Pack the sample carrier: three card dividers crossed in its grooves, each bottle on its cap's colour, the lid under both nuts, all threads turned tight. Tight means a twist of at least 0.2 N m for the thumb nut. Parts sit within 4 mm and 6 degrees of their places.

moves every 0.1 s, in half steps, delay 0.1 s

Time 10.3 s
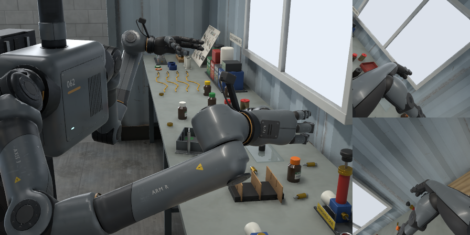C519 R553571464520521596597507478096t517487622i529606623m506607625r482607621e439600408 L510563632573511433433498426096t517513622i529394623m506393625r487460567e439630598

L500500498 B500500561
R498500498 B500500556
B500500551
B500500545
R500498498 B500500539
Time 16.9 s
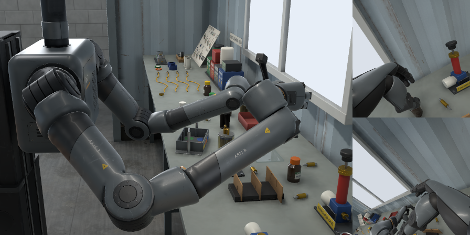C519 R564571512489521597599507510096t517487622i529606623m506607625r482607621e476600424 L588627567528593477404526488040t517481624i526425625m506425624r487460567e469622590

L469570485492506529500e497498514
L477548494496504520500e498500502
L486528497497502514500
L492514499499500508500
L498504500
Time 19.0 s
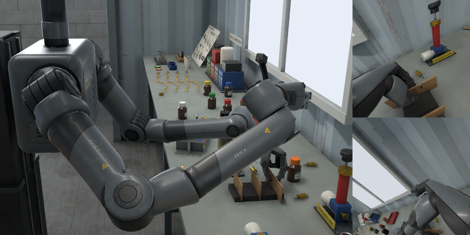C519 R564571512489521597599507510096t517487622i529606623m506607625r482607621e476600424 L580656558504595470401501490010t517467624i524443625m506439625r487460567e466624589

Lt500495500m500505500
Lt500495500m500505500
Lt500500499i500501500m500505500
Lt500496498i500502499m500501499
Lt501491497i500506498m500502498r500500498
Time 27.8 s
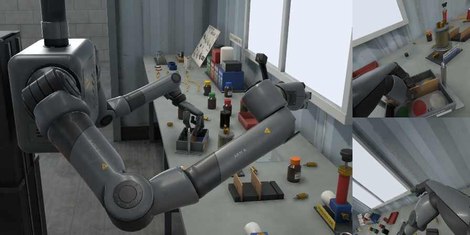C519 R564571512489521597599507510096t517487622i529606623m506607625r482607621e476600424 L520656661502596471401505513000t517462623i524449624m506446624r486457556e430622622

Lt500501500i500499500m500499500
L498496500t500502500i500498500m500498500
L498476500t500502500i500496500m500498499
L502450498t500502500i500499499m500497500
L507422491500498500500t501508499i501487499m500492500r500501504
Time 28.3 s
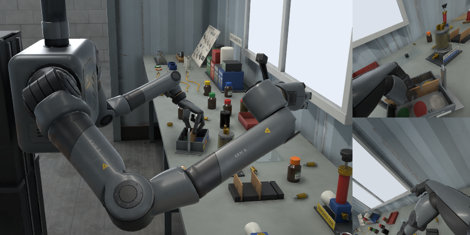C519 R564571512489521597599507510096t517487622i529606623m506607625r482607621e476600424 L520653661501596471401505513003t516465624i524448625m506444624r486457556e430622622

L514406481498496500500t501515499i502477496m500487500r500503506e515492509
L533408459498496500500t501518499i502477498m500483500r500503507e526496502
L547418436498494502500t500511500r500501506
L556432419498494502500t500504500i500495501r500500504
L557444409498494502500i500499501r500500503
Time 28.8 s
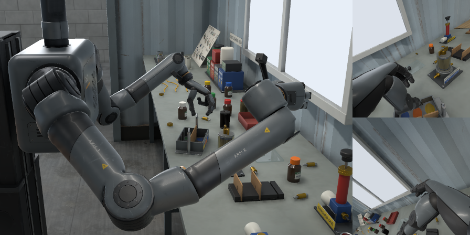C519 R564571512489521597599507510096t517487622i529606623m506607625r482607621e476600424 L528630650502595470400504509041t517482623i526425624m506426624r487460564e435620624

L554456403498494500500
L552464399498494500500
L547472392498496500500
L541480388498496500500
L535488387498494500500
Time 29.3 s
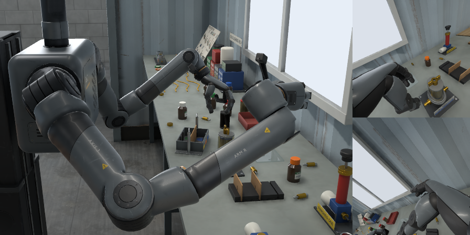C519 R564571512489521597599507510096t517487622i529606623m506607625r482607621e476600424 L542619622502595469400503504041t517482623i526425624m506425624r487460567e444622619

L530496383498494500500
L522506382498494500500e518518456
L516514382498494500500e512520453
L511526385496496500500e504520453
L505538389496496500500e494520454
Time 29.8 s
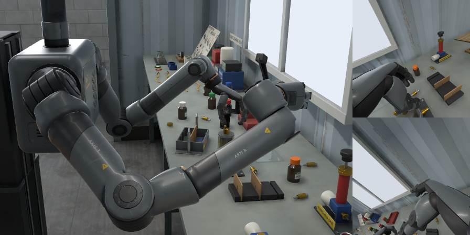C519 R564571512489521597599507510096t517487622i529606623m506607625r482607621e476600424 L549620590503594467400502498041t517482623i526425624m506425624r487460567e449626608

L500558400498494502500
L497572412
L495578438498496500500
L495570464498496500500
L497554484
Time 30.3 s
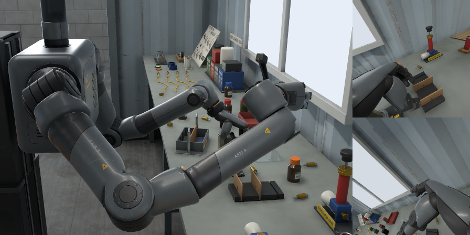C519 R564571512489521597599507510096t517487622i529606623m506607625r482607621e476600424 L549638567503594465400501493041t517482623i526425624m506425624r487460567e444632597

L498534496500498500500
L500518500
hold
hold
hold
hold
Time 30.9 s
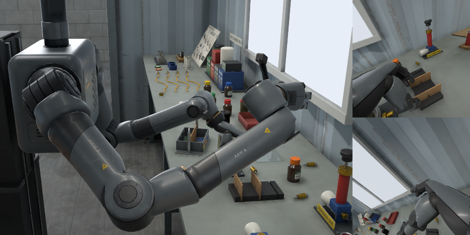C519 R564571512489521597599507510096t517487622i529606623m506607625r482607621e476600424 L549645566503594465400501492041t517482623i526425624m506425624r487460567e441633595

hold
L498500502
hold
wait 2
L500510494t499495500i500504500m500505500
L499522490498498500500
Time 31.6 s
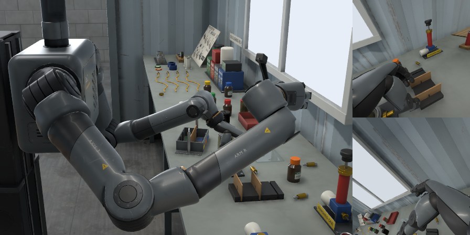C519 R564571512489521597599507510096t517487622i529606623m506607625r482607621e476600424 L549645566503594465400501492041t517482623i526425624m506425624r487460567e440633596

L499532488498496500500i500504500
L499536486t500497500i500504500m500505500
L499534486t500497500i500504500m500505500
L499530490i500504500
L500522494t500497500i500504500m500505500
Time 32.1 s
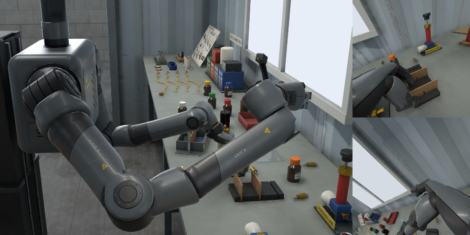C519 R564571512489521597599507510096t517487622i529606623m506607625r482607621e476600424 L549653563504593464400500490027t517476623i526431624m506433624r487460567e438634593

L500516496t500497500i500504500m500505500
Li500504500m500505500
Lt500497500i500504500m500505500
Lt500497500i500504500m500505500
L500500500t500497500i500504500m500505500
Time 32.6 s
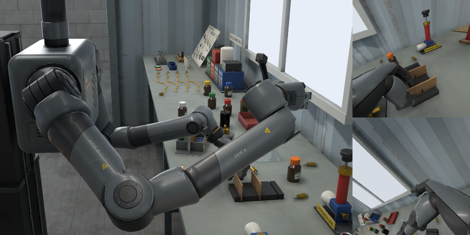C519 R564571512489521597599507510096t517487622i529606623m506607625r482607621e476600424 L549656562504593464400500490017t517472623i525437624m506440624r487460567e437634592

Lt500497500i500504500m500505500
Lt500496500i500504500m500505500
Li500504500m500505500
Lt500496500i500504500
Lt500496500i500505500
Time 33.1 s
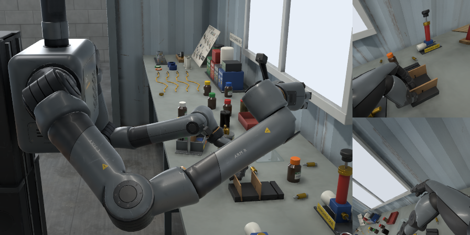C519 R564571512489521597599507510096t517487622i529606623m506607625r482607621e476600424 L549656562504593464400500490006t517467623i524443625m506447625r487460567e437634592

Lt500496500i500505500m500500499
Lt500499500i500501500m500502499
Lt501494498i500502499m500505498r500500499
L500490500500498500500t501489496i500504497m500508496r500500497
L500468500t502486495i500505497m500509496
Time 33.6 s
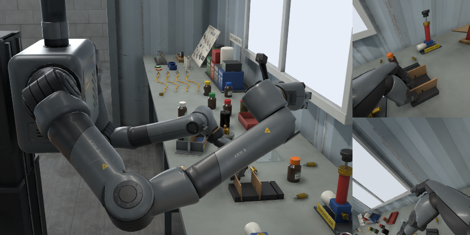C519 R564571512489521597599507510096t517487622i529606623m506607625r482607621e476600424 L549656562504593464400500490000t517464623i524447624m506448625r487460566e437634592

L500440500500496500500r500500497
L500414504500488500500i500505498m500509496r500500497e526492518
L501398512500480500500t501488496i499507498r500500497e534488523
L502392524500476500500r500500497e541488511
L503392538500472500500
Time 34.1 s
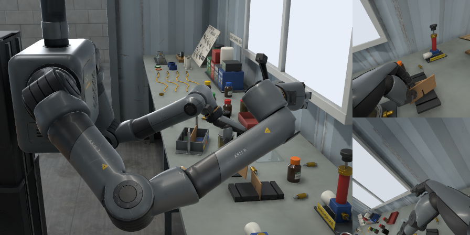C519 R564571512489521597599507510096t517487622i529606623m506607625r482607621e476600424 L549635564508593465402501479000t517463623i524447624m506450624r487460561e442633595

L502400554500472500500r500499497
L502412570500472502500
L501428588500472502500
L498446602500474500500r500499498
L493464609502474500500
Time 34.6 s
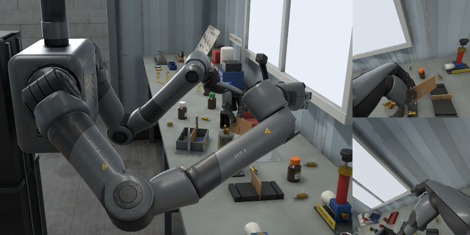C519 R564571512489521597599507510096t517487622i529606623m506607625r482607621e476600424 L550612583517593468411500454000t517463623i524447624m506450624r487459558e453629597

L487480611502472500500
L483494614500472500500
L477506614500472500500
L471516611500472500500
L467524607502472500500e460504523
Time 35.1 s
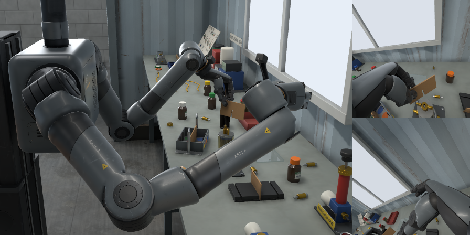C519 R564571512489521597599507510096t517487622i529606623m506607625r482607621e476600424 L545609614525593473426500433000t517463623i524447624m506450624r487458556e452628603

L461530606502474500500
L456536602500474500500
L452540598500472502500
L449544592502472502500
L447548589502472500500
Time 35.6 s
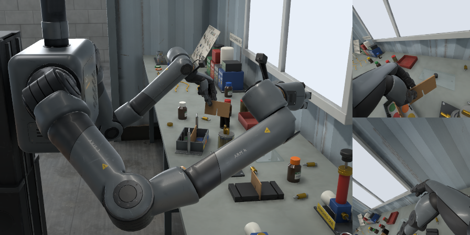C519 R564571512489521597599507510096t517487622i529606623m506607625r482607621e476600424 L533618642530593480446500416000t517463623i524447624m506450624r487458556e440629607

L443554585500472500500
L440558581500472500500
L444558573502474500500
L452554556502478500500
L465544539500482500500
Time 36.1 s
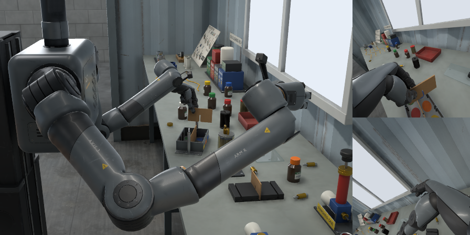C519 R564571512489521597599507510096t517487622i529606623m506607625r482607621e476600424 L518633664534593488468500405000t517463623i524447624m506450624r487458556e428632604

L482530520500488500500
L493518509t500488496m500506497r500499500
L496510504500498500500
L498506502500498500500
L498504500
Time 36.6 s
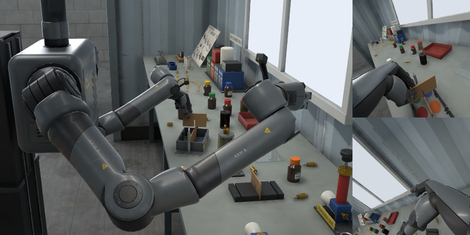C519 R564571512489521597599507510096t517487622i529606623m506607625r482607621e476600424 L514640669535593491476500403000t517463623i524447624m506450624r486457556e424633601

hold
L500500500
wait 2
L500500500504502500500
L500502500506504500500
L500502500508508499500
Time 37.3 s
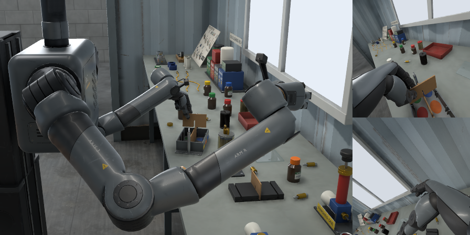C519 R564571512489521597599507510096t517487622i529606623m506607625r482607621e476600424 L514640669535593492476501403000t517463623i524447624m506450624r486457556e424633601

L500500498510510497500
L500502498512508497500
L500502500510506497500
L500500500508506497500
L500498500506506500500
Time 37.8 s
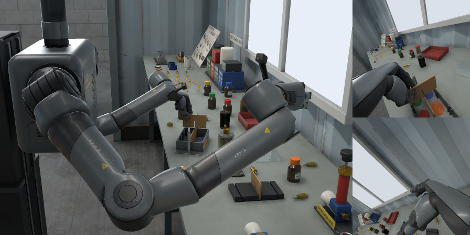C519 R564571512489521597599507510096t517487622i529606623m506607625r482607621e476600424 L514641669536593498469510405000t517463623i524447624m506450624r486457556e420633600

L500500500
L500502500
Le494498504
hold
hold
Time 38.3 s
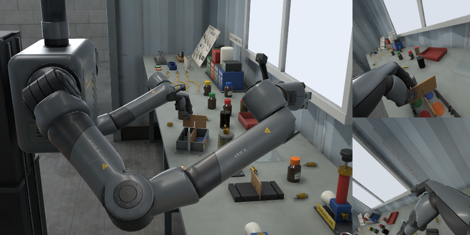C519 R564571512489521597599507510096t517487622i529606623m506607625r482607621e476600424 L514641669536593500467513407000t517463623i524447624m506450624r486457556e418633600

hold
hold
L502504500500500502500
L502508500502498506500
L504510500503498510500
L504510500503500512500
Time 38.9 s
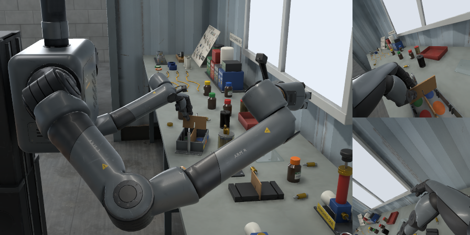C519 R564571512489521597599507510096t517487622i529606623m506607625r482607621e476600424 L514642669534594501467512406000t517463623i524447624m506450624r486457556e418633600

L502512500
L500514500
L498512500500500502500
L500510500
L504506498500500500500
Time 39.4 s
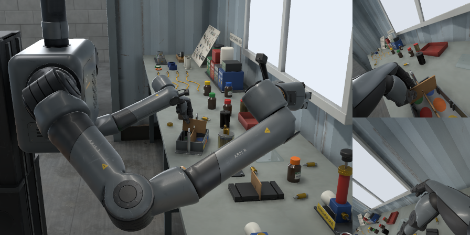C519 R564571512489521597599507510096t517487622i529606623m506607625r482607621e476600424 L515645669529596502466512407000t517463623i524447624m506450624r486457556e419633601

L506506498500500498500
L502506500500500494500
L496508500497500490500
L494510500497500488500
L494510502497500490500
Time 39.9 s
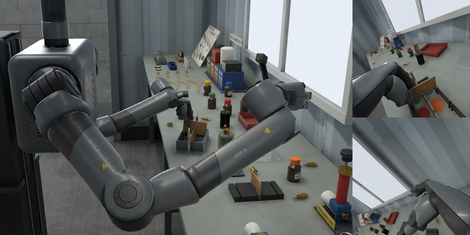C519 R564571512489521597599507510096t517487622i529606623m506607625r482607621e476600424 L515647669534594500467512406000t517463623i524447624m506450624r486457556e418633599

L496506502498500494500
L498502500
hold
Lt500488496i499508496
L500502500
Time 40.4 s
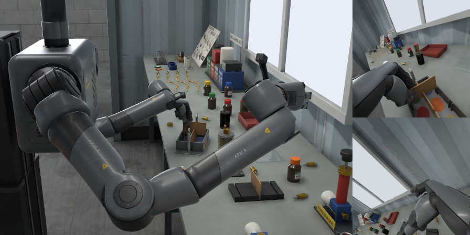C519 R564571512489521597599507510096t517487622i529606623m506607625r482607621e476600424 L514648669537593499467512406000t517463623i524447624m506450624r486457556e417633598

L500510500
L500520500
L500528500
L500530500e484496503
L498526500e483496507
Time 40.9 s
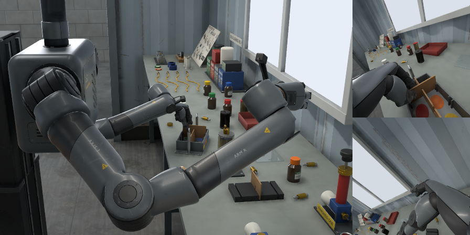C519 R564571512489521597599507510096t517487622i529606623m506607625r482607621e476600424 L514653669537593499467512406000t516463623i524448623m506450624r486457556e416633597

L498520500
hold
hold
hold
L500502500
hold
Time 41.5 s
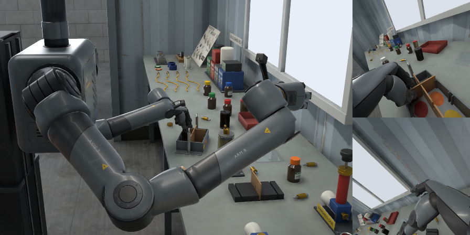C519 R564571512489521597599507510096t517487622i529606623m506607625r482607621e476600424 L514656669537593499467512406000t516463623i524448623m506450624r486457556e414633597

hold
L500500500t500494498i500503499m500503498
Lt500501500i500501500m500501500
L500498500i500499500m500499500
L500494500t500502500i500499500m500498500
L500476500t500502500i500498500m500498500
L502450500t500503500i500497500m500497500
L507424491500508500500t500509500i501490500m500488500r500501504
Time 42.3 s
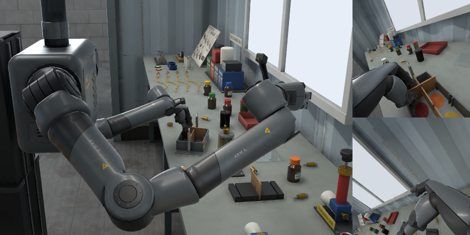C519 R564571512489521597599507510096t517487622i529606623m506607625r482607621e476600424 L514653669537593499467512406003t517466623i524445624m506447625r486457556e414633598

L514408481498516500500t500514501i501485501m500484500r500501505
L529410459498522500500t500515501i502483501m500483500r500501505e516488543
L545420438498526502500t500510501m500487500r500501505e525488538
L556434421496530502500t500504500r500501505
L559446413496530502500r500501504
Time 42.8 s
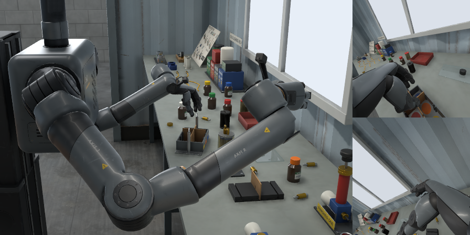C519 R564571512489521597599507510096t517487622i529606623m506607625r482607621e476600424 L522630658535593492451511414038t517482624i526427625m506427625r487459563e418630607

L559458407496528502500i500499500
L558464405496528500500r500500501
L556472403498530500500r500500501
L556478399498530502500
L554484397496528502500
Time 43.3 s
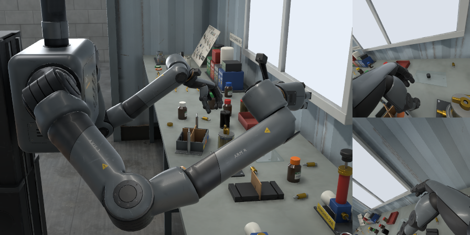C519 R564571512489521597599507510096t517487622i529606623m506607625r482607621e476600424 L538620632530593480429508431040t517482624i526425625m506425625r487460566e431629610

L554490395496528502500
L551496393498530502500e546494494
L547502392498530502500e544494492
L545508392496528502500
L543516392496528502500
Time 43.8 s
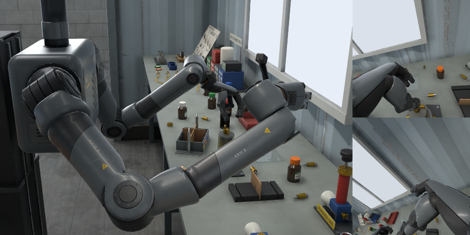C519 R564571512489521597599507510096t517487622i529606623m506607625r482607621e476600424 L552619602520594472412505453040t517482624i526425625m506425625r487460567e445628608

L539528392498528502500
L536540397498528502500
L532556405498530500500
L527570415498528500500
L517574442498524502500
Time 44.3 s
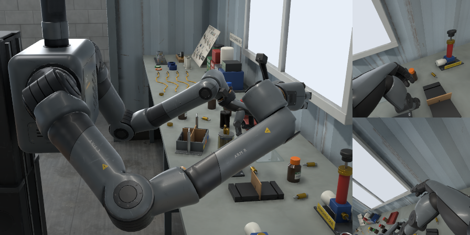C519 R564571512489521597599507510096t517487622i529606623m506607625r482607621e476600424 L562630574510594466402502478040t517482624i526425625m506425625r487460567e454627602

L509570467498520502500
L503552488500514500500
L500534496500508500500
L500518500
hold
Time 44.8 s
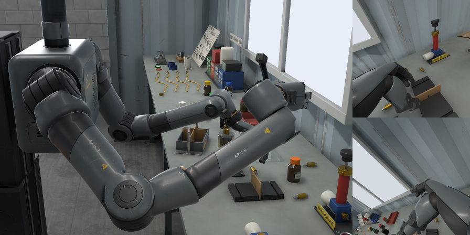C519 R564571512489521597599507510096t517487622i529606623m506607625r482607621e476600424 L564644567503594465400500492040t517482624i526425625m506425625r487460567e454628600

hold
hold
L498512496t500495500i499506500m500505500
L497524492500498500500
L499532488t500495500i499506500m500505500
L499534488500498500500t500496500i499506500m500505500
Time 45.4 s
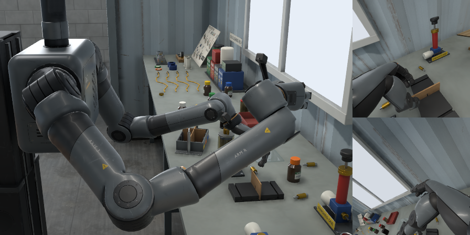C519 R564571512489521597599507510096t517487622i529606623m506607625r482607621e476600424 L564647566504594465400500491033t517479624i526429625m506429625r487460567e453628599

L499534490t500496500i499506500m500505500
L499530492t500496500i499506500m500505500
L500522494t500496500i499506500m500505500
L500514496t500496500i499506500m500505500
L500508496t500495500i499507500m500505500
